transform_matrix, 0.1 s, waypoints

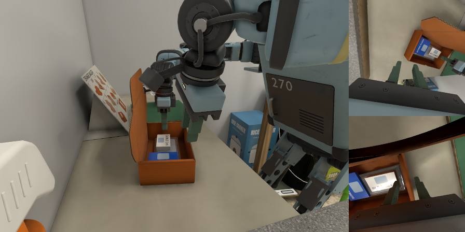R 548 -162 73, 0 0 -100, -26 -97 0, 40. L 576 169 211, -1 -33 -94, -5 -94 34, 31. Base. Camera 704 481 377, -27 -89 -38, -96 30 -1
right matrix: 0.967 -0.256 0.002 0.548 -0.256 -0.967 0.004 -0.162 0.000 -0.004 -1.000 0.073; gripper: 0.040
left matrix: 0.999 -0.047 -0.015 0.576 -0.049 -0.941 -0.335 0.169 0.002 0.335 -0.942 0.211; gripper: 0.031
base: 0.000 0.000 0.000

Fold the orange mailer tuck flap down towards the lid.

right matrix: 0.964 -0.264 -0.002 0.548 -0.264 -0.964 0.004 -0.162 -0.003 -0.004 -1.000 0.074; gripper: 0.032
left matrix: 0.999 -0.045 -0.009 0.576 -0.046 -0.941 -0.335 0.169 0.006 0.335 -0.942 0.211
